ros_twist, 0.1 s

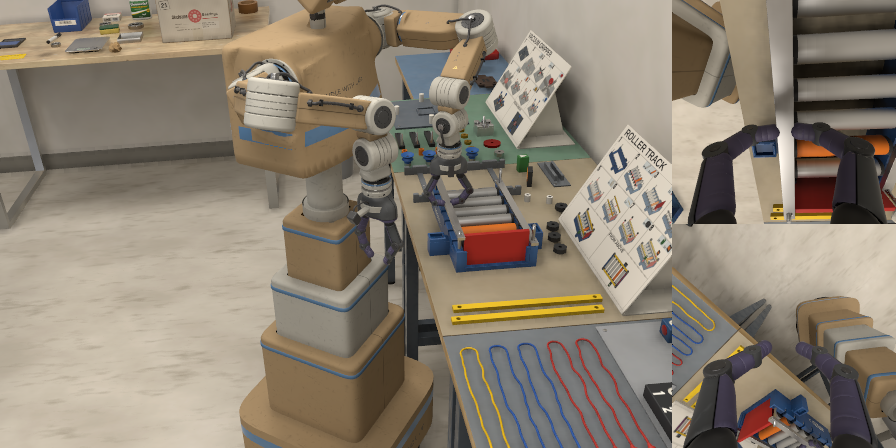R 342 -328 185, 0 0 -100, -98 18 0, 27, tips 0 -22 146, 0 21 147. L 323 77 93, -2 2 -100, 83 56 -1, 11, tips 0 16 130, 0 -12 130. Base. Camera 949 -1432 995, -47 73 -50, 86 51 -5

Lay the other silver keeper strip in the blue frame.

right_twist: {linear: {x: 0.000, y: 0.000, z: 0.000}, angular: {x: 0.00, y: 0.00, z: 0.00}}
right_gripper: {position: 0.027}
right_thumb: {thumb_x: 0.000, thumb_y: 0.000, thumb_z: 0.000}
right_index: {index_x: 0.000, index_y: 0.000, index_z: 0.000}
left_twist: {linear: {x: -0.012, y: 0.015, z: -0.003}, angular: {x: 0.00, y: 0.00, z: 0.00}}
left_gripper: {position: 0.000}
left_thumb: {thumb_x: 0.000, thumb_y: 0.000, thumb_z: 0.000}
left_index: {index_x: 0.000, index_y: 0.000, index_z: 0.000}
cmd_vel: {linear: {x: 0.000, y: 0.000}, angular: {z: 0.00}}
